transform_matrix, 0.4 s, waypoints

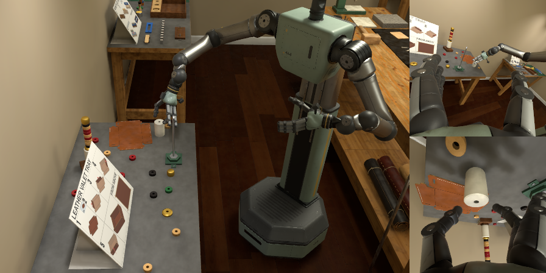R 603 -441 103, 52 0 -85, 0 100 0, 57, tips 0 -39 145, 23 99 133, 0 36 147, -23 99 132. L 428 193 383, 40 -91 -7, -85 -40 34, 126, tips 0 76 145, 23 -74 147, 0 -74 147, -23 -74 147. Base. Camera 1649 1025 1291, -55 -59 -59, -75 66 4
right matrix: -0.854 -0.004 0.520 0.603 -0.004 1.000 -0.001 -0.441 -0.520 -0.003 -0.854 0.103; gripper: 0.057; thumb: 0.000 -0.039 0.145; index: 0.023 0.099 0.133; middle: 0.000 0.036 0.147; ring: -0.023 0.099 0.132
left matrix: 0.343 -0.848 0.404 0.428 0.078 -0.403 -0.912 0.193 0.936 0.344 -0.072 0.383; gripper: 0.126; thumb: 0.000 0.076 0.145; index: 0.023 -0.074 0.147; middle: 0.000 -0.074 0.147; ring: -0.023 -0.074 0.147
base: 0.000 0.000 0.000

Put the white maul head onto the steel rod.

right matrix: -0.853 -0.003 0.522 0.603 -0.004 1.000 -0.001 -0.440 -0.522 -0.003 -0.853 0.075; gripper: 0.047; thumb: 0.000 -0.037 0.145; index: 0.023 0.102 0.129; middle: 0.000 0.028 0.147; ring: -0.023 0.102 0.129
left matrix: 0.342 -0.848 0.404 0.428 0.079 -0.403 -0.912 0.193 0.936 0.344 -0.071 0.383
